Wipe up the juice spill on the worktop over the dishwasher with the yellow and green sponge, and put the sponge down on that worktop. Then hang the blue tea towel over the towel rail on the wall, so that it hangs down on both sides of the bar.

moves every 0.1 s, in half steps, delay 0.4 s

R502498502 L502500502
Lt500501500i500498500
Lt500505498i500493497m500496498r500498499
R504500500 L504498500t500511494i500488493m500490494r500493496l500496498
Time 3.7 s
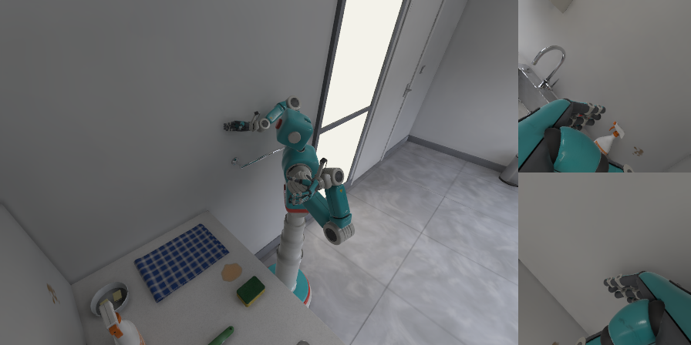C535 R473607491451490413413498549064t510492581i514569582m503570583r492570580l481569568e544599544 L527605383400491501502487599063t510508581i514431582m503430583r492430580l481431568e575654387

Lt499514491i500482488m500487492r500487492l499492494
Lt500512490i500488491m500488492r500486491l498488489
Lt500508493i500491492m500490493r500491494l498488488
Li500495494r500493495
hold
Li500497496r500498498
Li500498497
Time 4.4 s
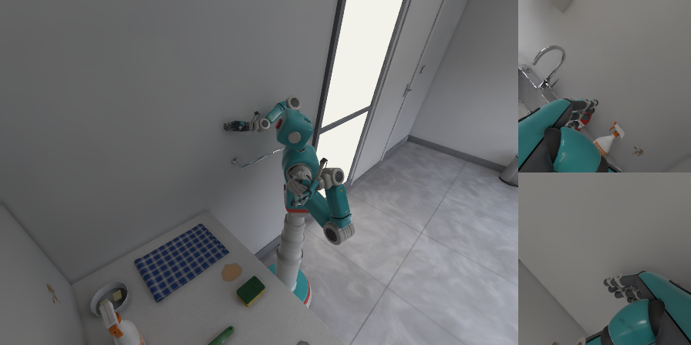C535 R473607491451490413413498549064t510492581i514569582m503570583r492570580l481569568e544599544 L527605383400491501502487599063t510519575i514418576m503420577r492421575l481427565e575654387

L502498502
L500496502498500498500
L494494502496498496500
L490492502494498492500
L484490503494498490500
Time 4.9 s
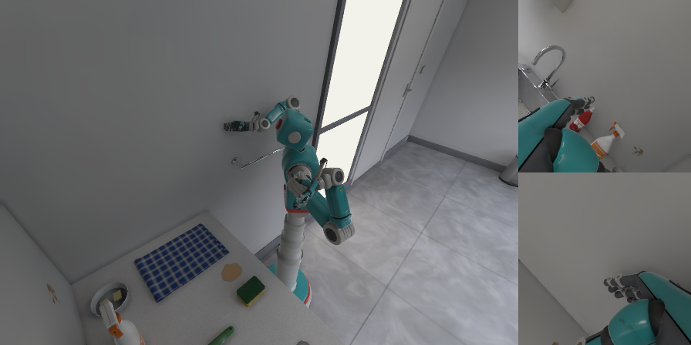C535 R473607491451490413413498549064t510492581i514569582m503570583r492570580l481569568e544599544 L527605383400491501502487599063t510525570i514413572m503412571r492412569l480418555e575654387

L476486503491498488500
L470486506489498487500
L462486508487500485500
L454488508487500481500
L448490511487500481500
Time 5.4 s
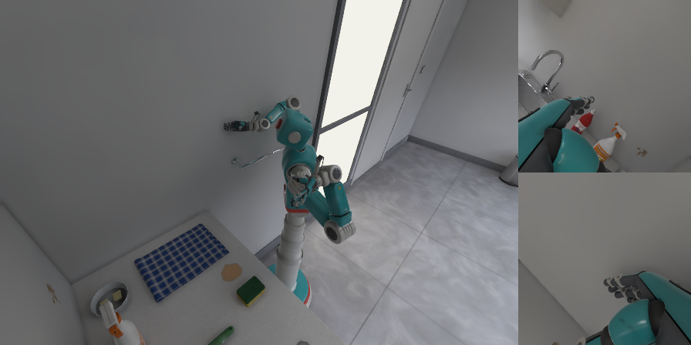C535 R473607491451490413413498549064t510492581i514569582m503570583r492570580l481569568e544599544 L524603384400496500501491600063t510525570i514412571m503412571r492412569l480417555e574650386

L440496511487502481500
L433502513487504479500
L427510514489506477500
L423522516493506476500e439472487
L421536516495506476500e435484489
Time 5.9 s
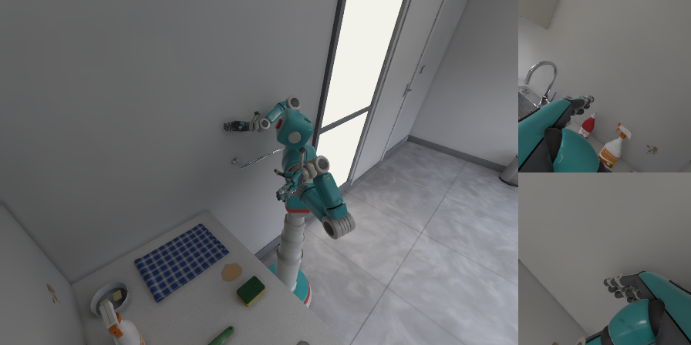C535 R473607491451490413413498549064t510492581i514569582m503570583r492570580l481569568e544599544 L513601385401512499499502600063t510525570i514412571m503412571r492412569l480417555e569639381

L421548516499508476500e429498492
L421562514503506476500e430510496
L426576512507504474500e430524498
L434590509509502474500e436538501
Re500500500 L444602505513498473500e444552505
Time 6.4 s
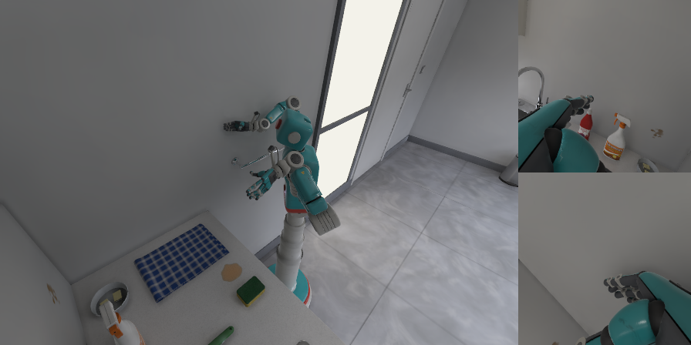C535 R473607491451490413413498549064t510492581i514569582m503570583r492570580l481569568e544599544 L492606389406533502506510599063t510525570i514411571m503412571r492412569l480417555e553631378

L458616500515494471500e456566508
L472626495517490471500e467572514
L484626495515486475500e479580517
L494620492509482486500e493590522
L503610486504478498500e508600532
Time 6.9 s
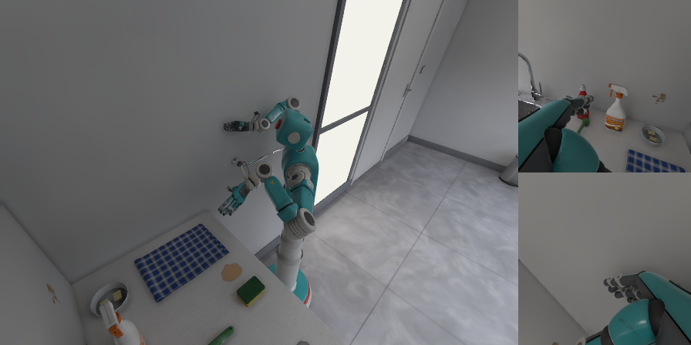C535 R473607491451490413413498549064t510492581i514569582m503570583r492570580l481569568e545599544 L473628392416554508511502599063t510525570i514411570m503412571r492412569l480417555e536638377

L517598479500470504500e522602541
L535588474498464506500e534594548
L553582469494460502500i500500499e547580550
L566574467490458499500i500500499e555568551
L576566466488458495500i500499499e557554551
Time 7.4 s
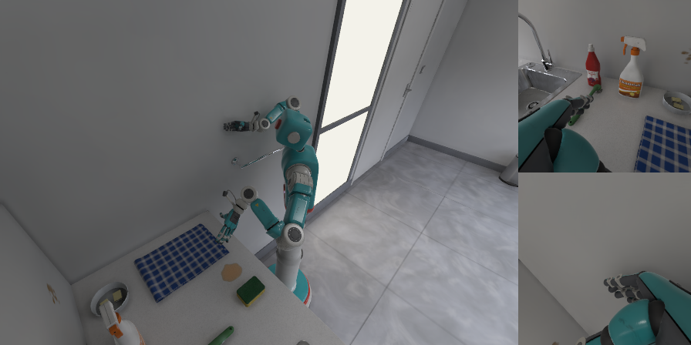C535 R473607491451490413413498549064t510492581i514569582m503570583r492570580l481569568e545599544 L468658390426567505498490599063t510525570i514411570m503412571r492412569l480417555e533661382

L583556470488460493500e557542549
L585546474485462489500e554530545
L581536478485466487500e548520542
L571526484485472489500i500499498e542514536
L562518489488478491500e533508528
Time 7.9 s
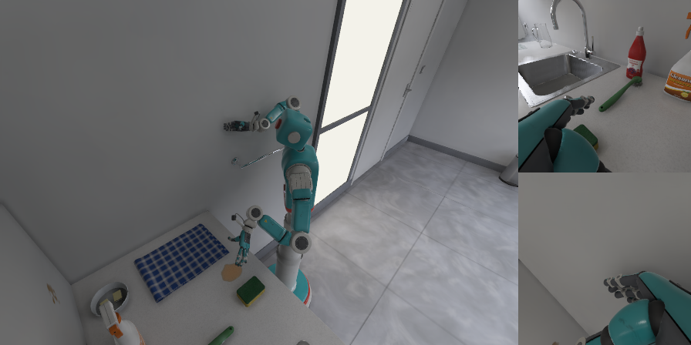C535 R473607491451490413413498549064t510492581i514569582m503570583r492570580l481569568e545599544 L482682380429565473461495592063t510525570i513413572m503412571r492412569l480417555e546681396

L550512491492482490500e525506521
L534508494494488492500e515502515
L518502497496494496500i501499498
Li501499498
L502500500i500499498
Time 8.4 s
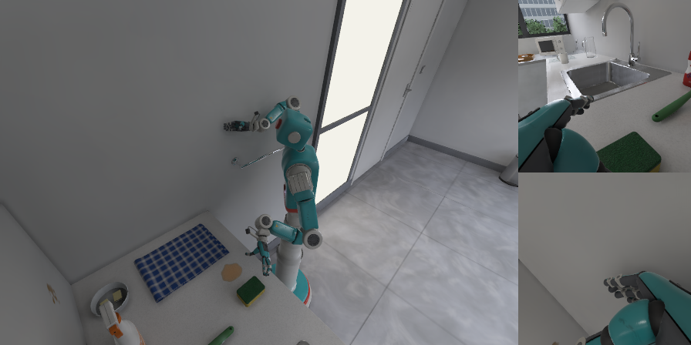C535 R473607491451490413413498549064t510492581i514569582m503570583r492570580l481569568e545599544 L502691374447566447437511577063t510525570i513412571m503412571r492412569l480417555e559686406

Li500498498
Li500498497
Li500498497
hold
L504498500
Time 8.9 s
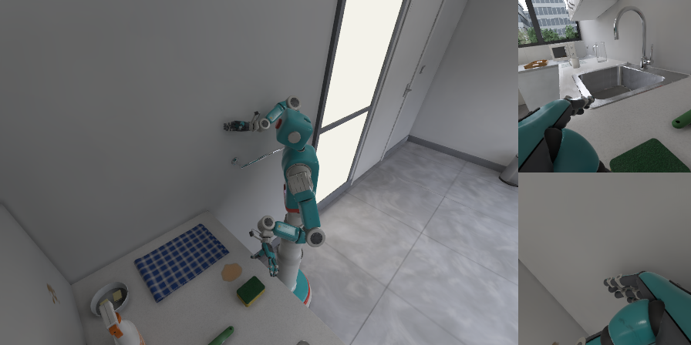C535 R473607491451490413413498549064t510492581i514569582m503570583r492570580l481569568e544599544 L507692373453566442433516573063t510525570i514413572m503412571r492412569l480417555e562686408

hold
hold
hold
hold
hold
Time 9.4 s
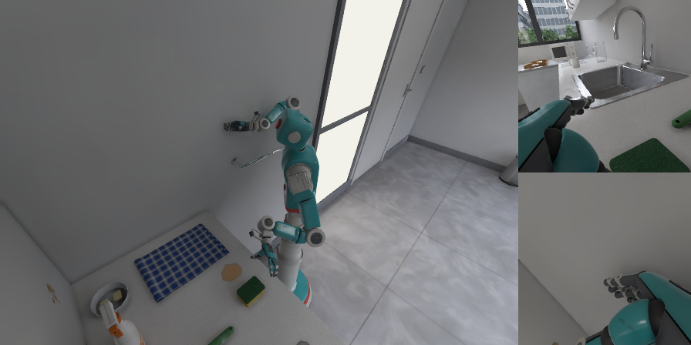C535 R473607491451490413413498549064t510492581i514569582m503570583r492570580l481569568e545599544 L507692373452566442433516573063t510525570i514413572m503412571r492412569l480417555e562686408

hold
hold
hold
hold
hold
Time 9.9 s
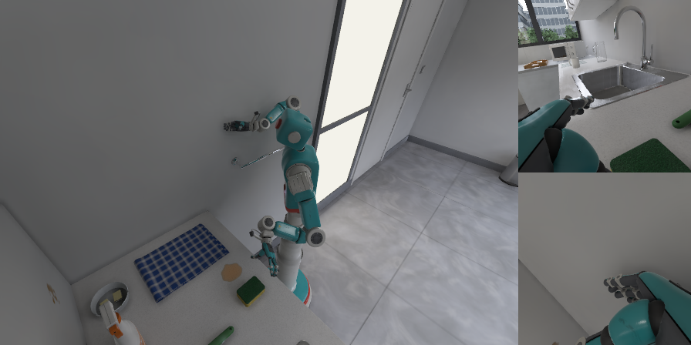C535 R473607491451490413413498549064t510492581i514569582m503570583r492570580l481569568e545599544 L507692373452566442433516573063t510525570i514412571m503412571r492412569l480417555e562686408

hold
Li500499498
hold
hold
Li500499498
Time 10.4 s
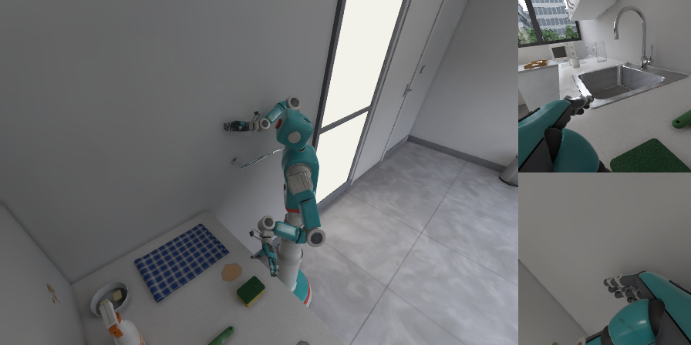C535 R473607491451490413413498549064t510492581i514569582m503570583r492570580l481569568e545599544 L507692373452566442433516573063t510525570i514412571m503412571r492412569l480417555e562686408

hold
hold
hold
hold
hold
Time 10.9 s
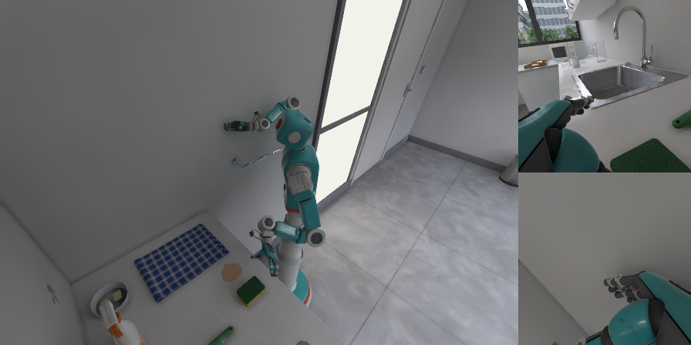C535 R473607491451490413413498549064t510492581i514569582m503570583r492570580l481569568e545599544 L507692373452566442433516573063t510525570i513412571m503412571r492412569l480417555e562686408

hold
hold
L494510492t500499501i501503501m500503502r500502502l501502503e488508509
L483524483t500496504i501508505m500505504r500505504l501504505e479514517
L473540475i500507504m500505504r500505504l501504505
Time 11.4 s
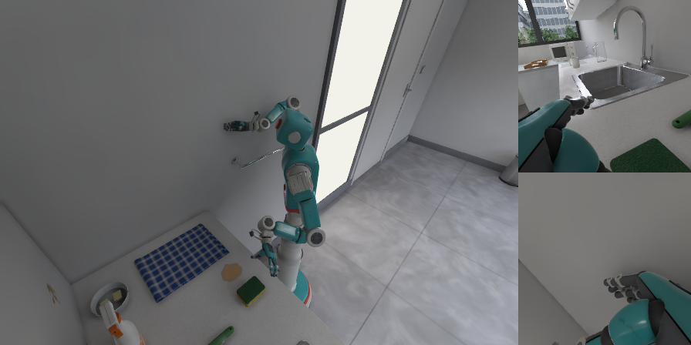C535 R473607491451490413413498549064t510492581i514569582m503570583r492570580l481569568e545599544 L507692373452566442433516573063t510525570i513412571m503412571r492412569l480417555e562686408

L469550472500498502500t500496503i500504501m500505504r500505504l501503503
L473552475i500500499
L481548483t500498501i500499498
L489546489t500498501i500499498
L496544492i500498497
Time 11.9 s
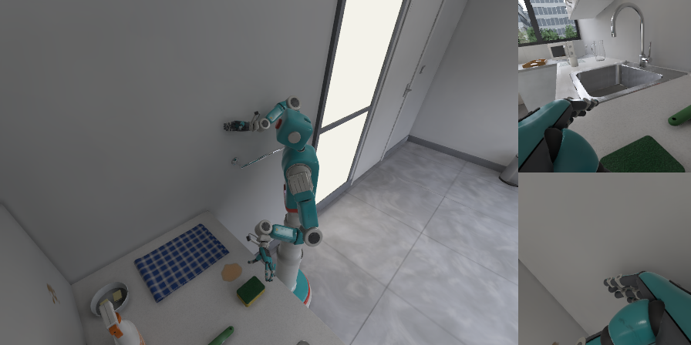C535 R473607491451490413413498549064t510492581i514569582m503570583r492570580l481569568e545599544 L503697370453566442433516573063t510522573i514420577m503416574r492416572l480421559e559688410

L498538496t500499501
L500532500
L502520500
Li500499500
hold
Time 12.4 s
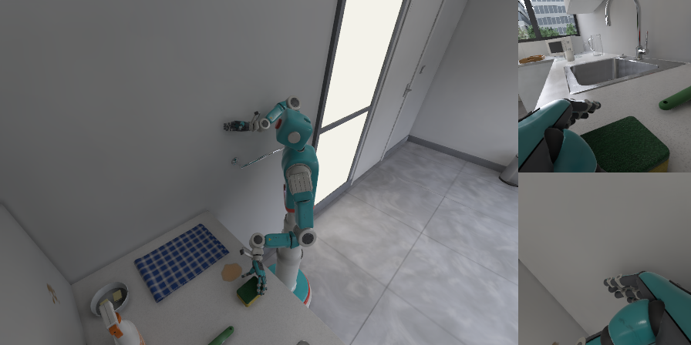C535 R473607491451490413413498549064t510492581i514569582m503570583r492570580l481569568e545599544 L498709365453566442432515572063t510519575i514422578m503419577r492419574l481422560e553690411

hold
Lt500492505i500510506m500513506r500513506l500510508
Lt500488506i500513507
Li500514506m500512505r500513505l500510508
Lt500488503i500513503m500511502r500510502l500511506
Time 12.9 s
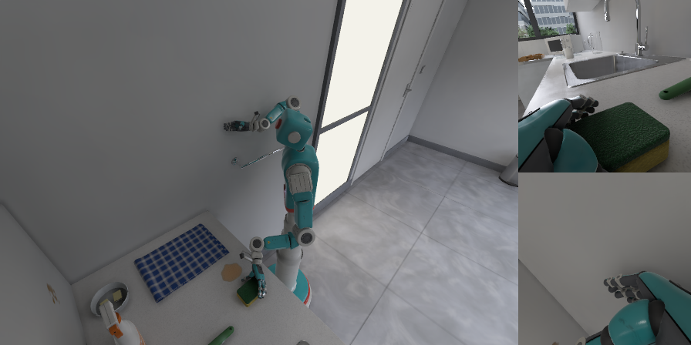C535 R473607491451490413413498549064t510492581i514569582m503570583r492570580l481569568e545599544 L498715365453566442433515572063t510518576i514420576m503419577r492419574l481422560e553690412

Lt500494502i500502501m500499500r500504500l500505503
Lt500486503i500504502m500501501r500503500l500503502
Lt500478502i500508502m500502500
Lt500476501i500511502m500505500
L498490504t500479500i500510502m500505500r500502500l500503501
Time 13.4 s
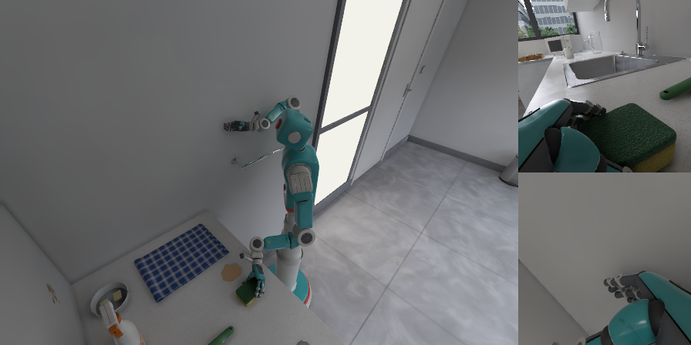C535 R473607491451490413413498549064t510492581i514569582m503570583r492570580l481569568e545599544 L498715365453566442433515572063t510508581i514432582m503432583r492432580l482431567e553690412

L495474512t499483498i499509501m500504500r500503500e496498494
L482468531t499486498m500504500r500504500l500503502
L469472556i500507500
L461486566t499488497i500507499m500504499r501504500l500503502
L465506558i500507499m500504500r501504500l500504501
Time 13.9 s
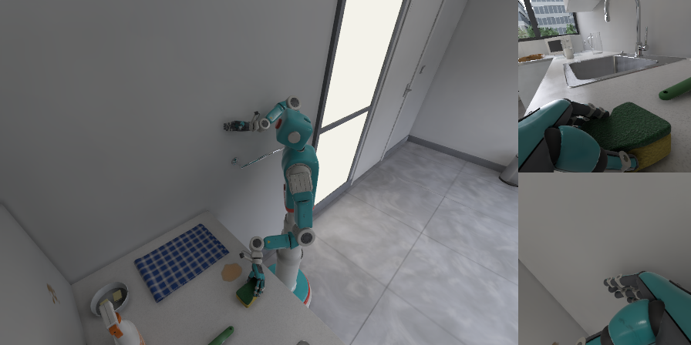C535 R473607491451490413413498549064t510492581i514569582m503570583r492570580l481569568e545599544 L498714365453566442433516572046t512493584i514438584m503436583r492435580l482434569e553690412

L476522543t499488497i500507499r500504500l500503501
L485530529t499487496i500512498m500510499r500512500l500511501
L493526514t499491497i500509498m500508499r500512500
L498512506502502500500t498494498i500506499l501510501
Lt498495499m500505500r500509500l500502500
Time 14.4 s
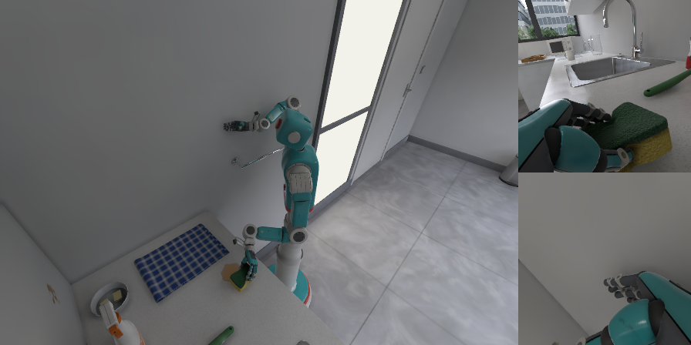C535 R473607491451490413413498549064t510492581i514569582m503570583r492570580l481569568e545599544 L490710378453566442432515572036t512487583i513443584m503440583r492438580l481438571e546692417

L502502500t498494499m500504500l500502500
Lt498494499i500503500m500503500
Lt498494500r500501499
Lt498494500m500502500r500501499
Li500503500
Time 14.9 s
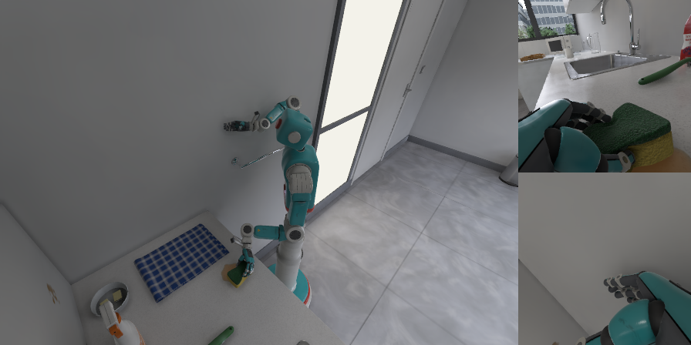C535 R473607491451490413413498549064t510492581i514569582m503570583r492570580l481569568e545599544 L487714383452566442433515573034t512491582i514447583m502446582r491447580l482446572e544693420

Lt498493500r501500500
Lm500502500
L492502508i500503500
L479502521500498500500r499500500
L468502534
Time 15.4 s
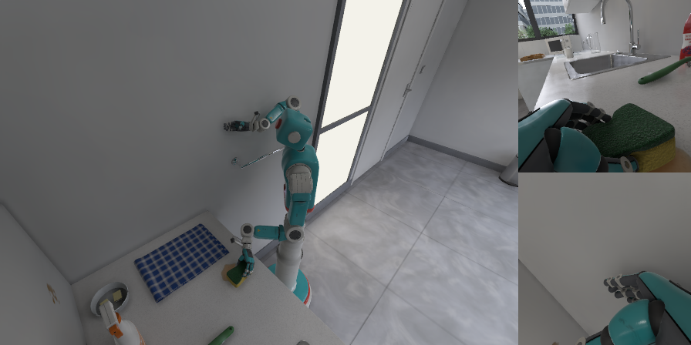C535 R473607491451490413413498549064t510492581i514569582m503570583r492570580l481569568e545599544 L487714383452566442433515573039t512495582i514446583m502446583r491446580l483446571e544693420

L462504542
L456502542
L452502534l499503501
L454502510r501500500
L461502478
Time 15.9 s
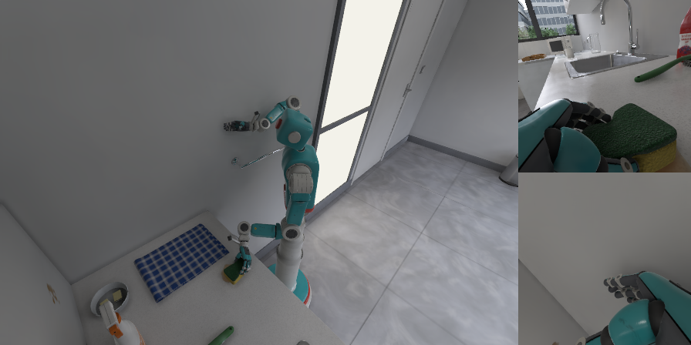C535 R473607491451490413413498549064t510492581i514569582m503570583r492570580l481569568e544599544 L483715387453566442433516572041t511496583i514445583m502445583r491445580l483445571e539693423

L484502455l499502501
L513504447
L537504446
L545502446l499500500
L550502461
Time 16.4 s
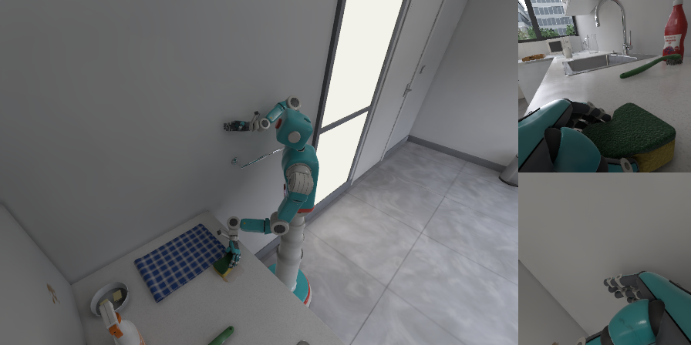C535 R473607491451490413413498549064t510492581i514569582m503570583r492570580l481569568e545599544 L472715392453566442433516572041t511496583i514445583m502445583r492444580l482445572e527691426

L555502483
L545502510l500501500
L526502533
L498502546
L476504549r499500500
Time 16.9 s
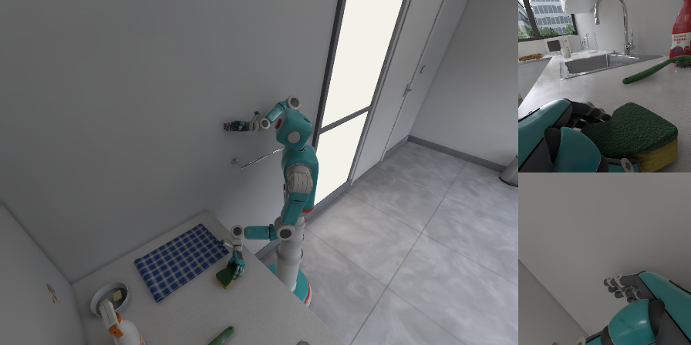C535 R473607491451490413413498549064t510492581i514569582m503570583r492570580l481569568e545599544 L479715380453566442433515572042t512497583i514446583m502445583r492444580l482444572e535692420

L460502546
L454502542
L453502520
L455502488
L474502463
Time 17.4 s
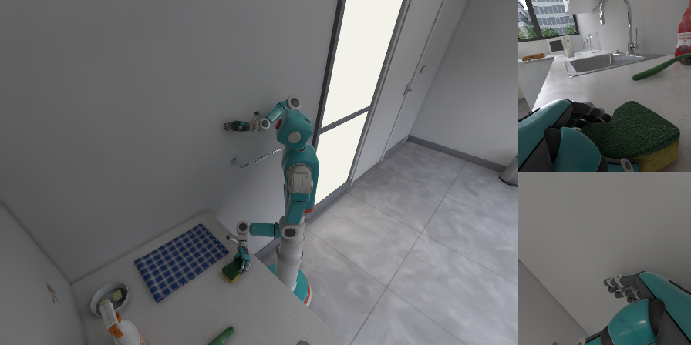C535 R473607491451490413413498549064t510492581i514569582m503570583r492570580l481569568e545599544 L482716388453566442433516572042t512497583i514445583m502445583r492443580l482443571e538693425

L503504450
L529504444
L543502444
L546502450
L540502458
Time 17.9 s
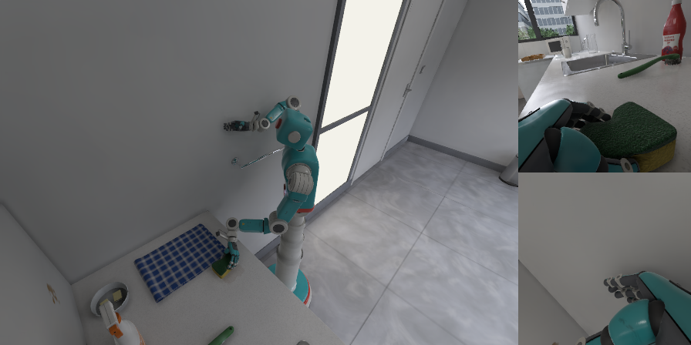C535 R473607492451490413413498549064t510492581i514569582m503570583r492570580l481569568e545599544 L471715391453566442433516572042t511497583i514445583m502445583r491443580l482443571e527690427

L529502471
L515502483
hold
hold
L504496498
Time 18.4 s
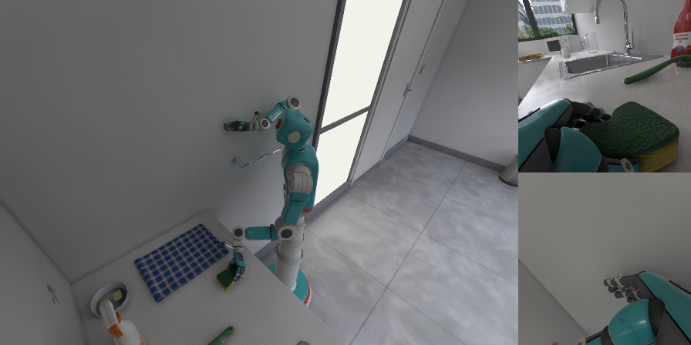C535 R473607491451490413413498549064t510492581i514569582m503570583r492570580l481569568e545599544 L479716378453566442433515572042t512497582i514445583m502445583r491443580l482444572e535692420

L514482491500502500500
L529472483
L545478476
L555494473
L545512480500500502500
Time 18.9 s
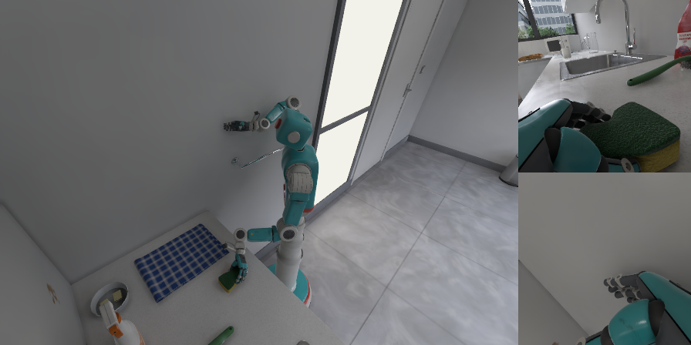C535 R473607491451490413413498549064t510492581i514569582m503570583r492570580l481569568e545599544 L481715377453566442433515572042t512497582i514445583m502445583r491443580l482444572e536692420

L527522487
L514518493
hold
hold
hold
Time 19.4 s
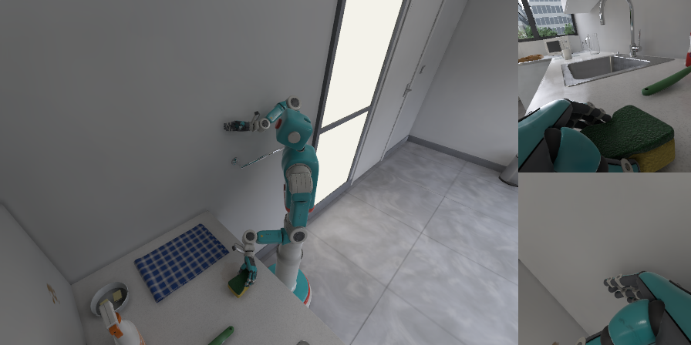C535 R473607491451490413413497549064t510492581i514569582m503570583r492570580l481569568e545599544 L491713372452566442433515573042t511497582i514446583m502445583r491443580l481444572e547692417

L502502502
L495502516
L486504533
L480504545
L477502551
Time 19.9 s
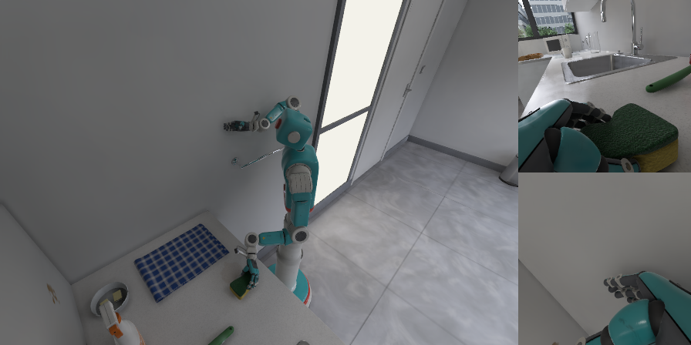C535 R473607491451490413413498549064t510492581i514569582m503570583r492570580l481569568e545599544 L492715371452566442433515573042t512497582i514446583m502445583r491443580l482444572e548692417

L473502551
L468504548
L466504544
L464502544
L462502542
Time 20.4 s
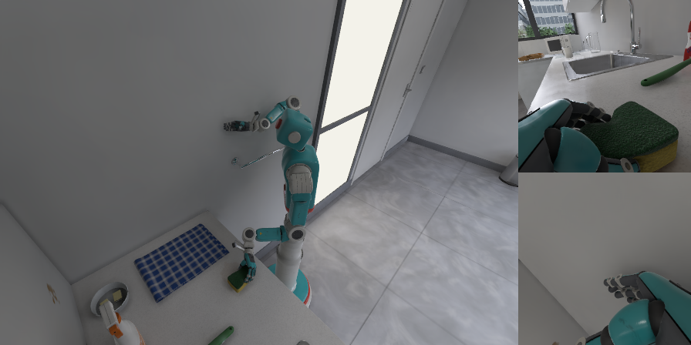C535 R473607491451490413413498549064t510492581i514569582m503570583r492570580l481569568e544599544 L489715379452566442433515573042t511497583i514445583m502444583r491443580l482443571e545693422

L460504538
L457504520
L456502496
L469502474
L488504457
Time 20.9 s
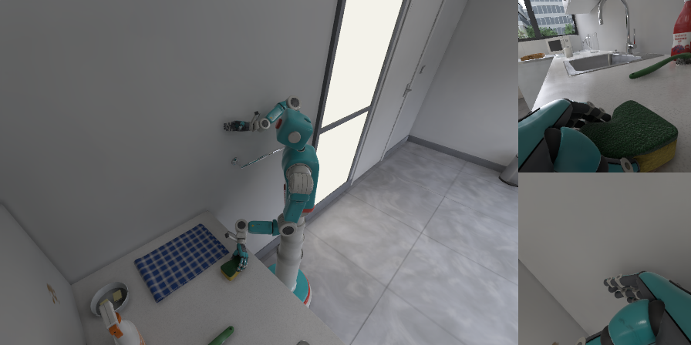C535 R473607491451490413413498549064t510492581i514569582m503570583r492570580l481569568e544599544 L480716391452566442433515573042t511496583i514445583m502444583r491443580l482443571e536693428

L512504451
L530502452
L540502454
L542502458
L547504476
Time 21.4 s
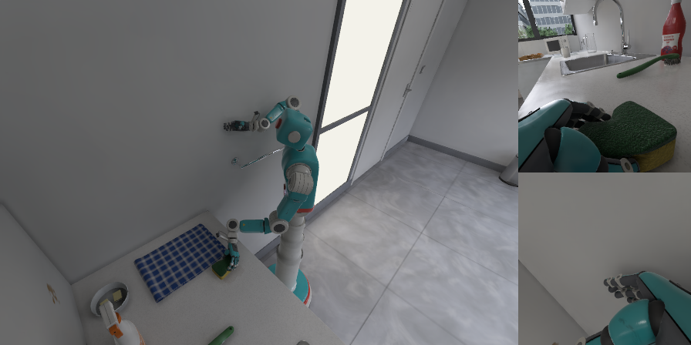C535 R473607492451490413413498549064t510492581i514569582m503570583r492570580l481569568e544599544 L471716389452566442433515573042t511497582i514445583m502445583r491443580l482444572e527691427

L548504496
L537502518
L520502535
L496504544
L476504545
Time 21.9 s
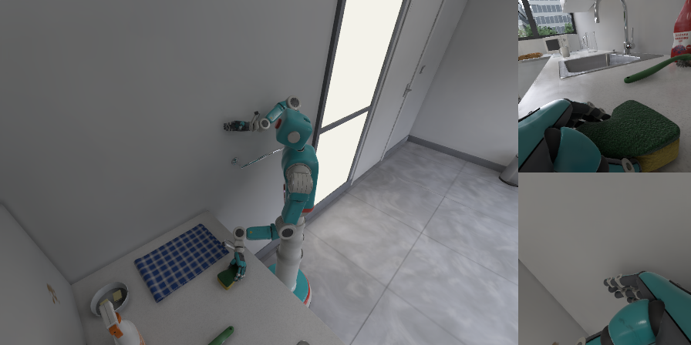C535 R473607491451490413413498549064t510492581i514569582m503570583r492570580l481569568e545599544 L480716379452566442433515573042t513498582i514445583m503446583r491443580l482445572e536693423

L464504544
L460502540r501500500
L455502528
L454504510
L461504486
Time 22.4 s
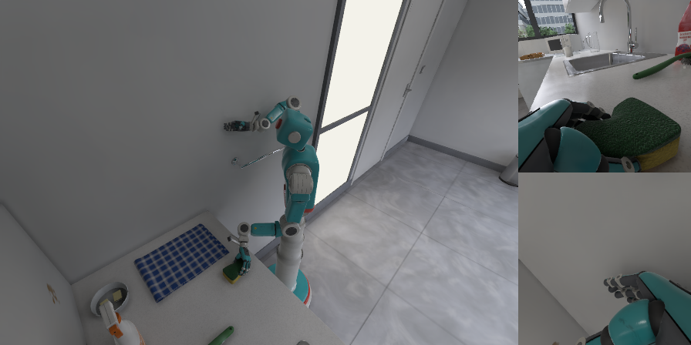C535 R473607491451490413413497549064t510492581i514569582m503570583r492570580l481569568e545599544 L483717387452566442433515573042t513496583i514444583m503444583r491442580l482443571e539694427

L476504465
L500504454
L524504451i500504500
L536502452
L542502454
